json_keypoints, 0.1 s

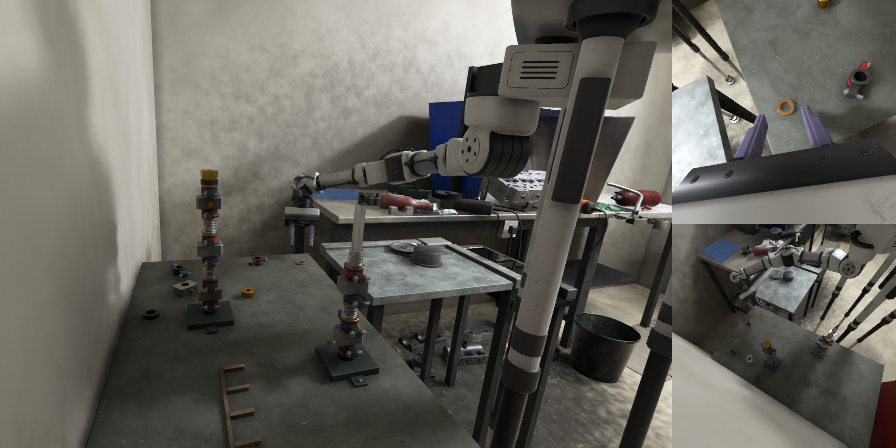R 759 -117 813, -41 58 -71, 82 58 0, 49. Base. Camera 159 811 1167, 45 -86 -25, -88 -48 8
{"arm": {"points": [808.0, -186.2, 897.4, 731.2, -136.3, 812.6, 787.2, -96.8, 812.8]}, "base": [0.0, 0.0, 0.000]}

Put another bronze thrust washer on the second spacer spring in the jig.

{"arm": {"points": [806.5, -183.6, 894.1, 729.8, -133.8, 809.2, 785.8, -94.3, 809.4]}, "base": [-0.2, 0.0, 0.000]}
